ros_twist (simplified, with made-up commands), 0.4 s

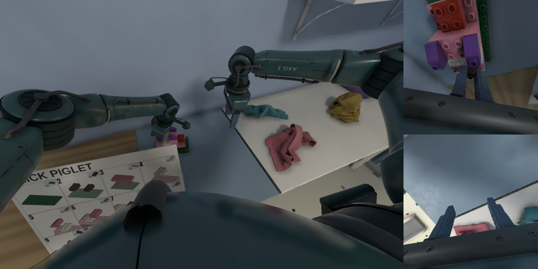R 470 -229 971, 1 1 -100, 99 -14 1, 60. L 556 42 844, 19 28 -94, -83 55 0, 14. Base. Head -15 50. Camera 101 -20 1365, 62 -17 -76, -26 -97 0

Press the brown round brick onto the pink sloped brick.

right_twist: {linear: {x: 0.000, y: 0.000, z: 0.000}, angular: {x: 0.00, y: 0.00, z: 0.00}}
right_gripper: {position: 0.060}
left_twist: {linear: {x: 0.000, y: 0.000, z: 0.027}, angular: {x: 0.00, y: 0.00, z: 0.00}}
left_gripper: {position: 0.000}
cmd_vel: {linear: {x: 0.000, y: 0.000}, angular: {z: 0.000}}
head: {pan: 0.00, tilt: 0.00}
